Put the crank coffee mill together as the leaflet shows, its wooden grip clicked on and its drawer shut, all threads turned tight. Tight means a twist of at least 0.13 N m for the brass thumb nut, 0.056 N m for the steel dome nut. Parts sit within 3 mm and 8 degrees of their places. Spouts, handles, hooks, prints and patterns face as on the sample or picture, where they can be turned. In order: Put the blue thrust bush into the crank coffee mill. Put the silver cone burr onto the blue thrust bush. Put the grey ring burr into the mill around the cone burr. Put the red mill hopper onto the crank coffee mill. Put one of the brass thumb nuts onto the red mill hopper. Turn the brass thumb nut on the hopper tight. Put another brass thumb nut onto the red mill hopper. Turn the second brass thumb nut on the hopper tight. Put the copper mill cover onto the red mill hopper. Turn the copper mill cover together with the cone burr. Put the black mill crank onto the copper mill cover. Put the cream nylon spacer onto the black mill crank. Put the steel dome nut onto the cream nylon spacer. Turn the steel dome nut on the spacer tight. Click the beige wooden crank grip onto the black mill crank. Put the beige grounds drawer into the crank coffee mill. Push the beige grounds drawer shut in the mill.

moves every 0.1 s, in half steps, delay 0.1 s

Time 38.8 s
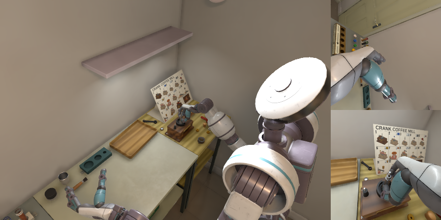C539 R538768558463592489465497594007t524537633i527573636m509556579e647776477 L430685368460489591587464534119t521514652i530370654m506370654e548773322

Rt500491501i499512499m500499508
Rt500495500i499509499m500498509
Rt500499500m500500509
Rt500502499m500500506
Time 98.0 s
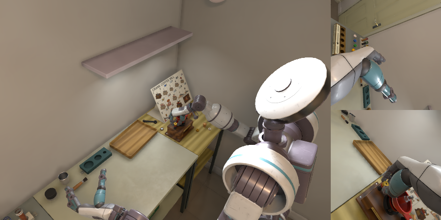C539 R528764543492599511404489524012t518541653i534573654m508574654e657761507 L430685368460489591587464534119t521514652i530370654m506370654e547773322

R497498500503538500500t509532488i496485495m499485493
R499498502501532498500t511533488m499484493
R500498503501524498500t512533487
R500498503501516498500i497486494
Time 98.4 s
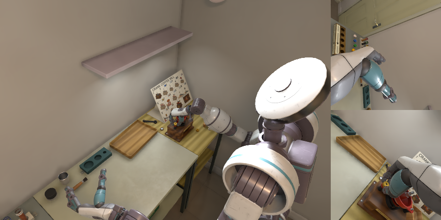C539 R527764542496599513413490549011t515541653i534571654m509575655e651766500 L430685368460489591587464534119t521514652i530370654m506370654e547773322

R500498503500514500500
R500498503500514500500t514533487m498483492
R500500500500496500500
hold
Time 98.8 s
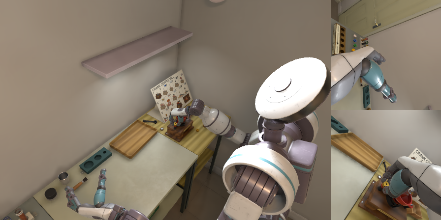C539 R527764542497599514418489556011t515541653i535570654m509575655e650766499 L430685368460489591587464534119t521514652i530370654m506370654e547773322

Rt515533487
R500500500500502500500
hold
Rt509522493i497490496m500489495
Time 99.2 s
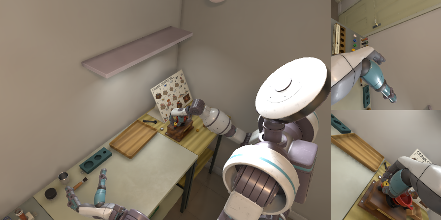C539 R528764542496599514415489552011t517541653i535571654m508574654e651766499 L430685368460489591587464534119t521514652i530370654m506370654e547773322

Rt502505499i499498499m500497499
Rt500499500i500501500m500501500
R500500500
Rt501500500i500501500m500501500
Rt501500500i500501500
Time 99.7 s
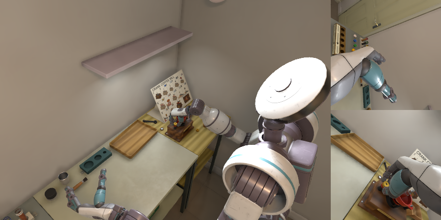C539 R527764542496599514415489552016t516539653i535574654m508576655e651766499 L430685368460489591587464534119t521514652i530370654m506370654e547773322

Rt501497500i500504500m500503500
Rt503493500i500509500m500508500
Rt504490500i499513500m501511499
Rt503494500i499509500m501507500
Rt502498500i499503500m501502500
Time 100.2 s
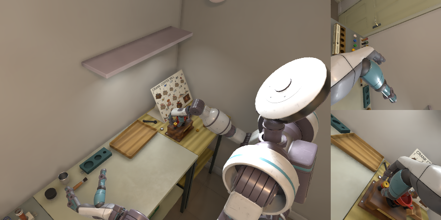C539 R528764542496599514416489553035t520530653i534586654m509586654e651766499 L430685368460489591587464534119t521514652i530370654m506370654e547773322

hold
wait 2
R500500500500496500500
R500500500500494500500
R502500501500488500500
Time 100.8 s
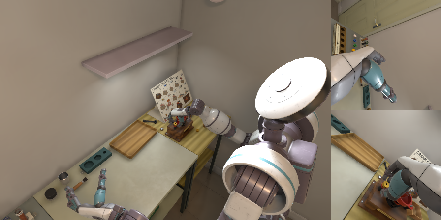C539 R527764542496599514415489551034t521531653i534585654m509585655e651766500 L430685368460489591587464534119t521514652i530370654m506370654e547773322

R502498501500482500500
R502498501500474500500
R500500503500470500500
R502500504500466500500
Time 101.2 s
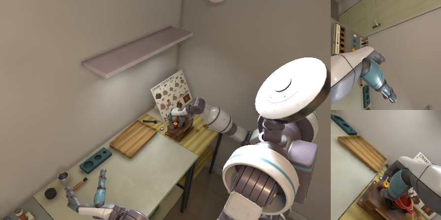C539 R528764542494599513408490538034t521531653i534585654m509585655e655763504 L430685368460489591587464534119t521514652i530370654m506370654e547773322

R502500501499464502500
R502498501499464502500
R500500503500466500500
R500498503500470500500
